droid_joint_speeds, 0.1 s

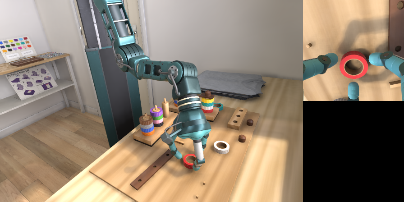R joints -21 16 80 -20 -61 -148, 519 131 34, 0 0 -100, -99 13 0, 55, tips 0 -36 152, 31 18 152, -31 18 152. Torso joints 724. Base. Camera 893 -65 436, -87 22 -45, 29 95 -10

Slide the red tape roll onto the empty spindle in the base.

[0.00, 0.00, -0.07, -0.01, 0.06, 0.03, 0.65, 0.000, 0.000, 0.000, 0.000, 0.000, 0.000, 0.000, 0.000, 0.000, 0.000, 0.000, 0.000, 0.00]
